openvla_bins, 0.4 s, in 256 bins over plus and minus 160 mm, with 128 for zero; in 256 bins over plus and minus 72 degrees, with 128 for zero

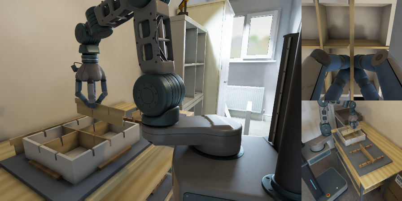R -233 12 683, -2 97 25, 97 -4 25, 6, tips 0 -12 155, 12 0 157, 0 13 157, -12 0 157. Base. Camera 1189, -1 -97 -23

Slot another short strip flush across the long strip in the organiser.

124 136 127 128 129 128 0 128 128 128 128 128 128 128 128 128 128 128 128 128 128 128
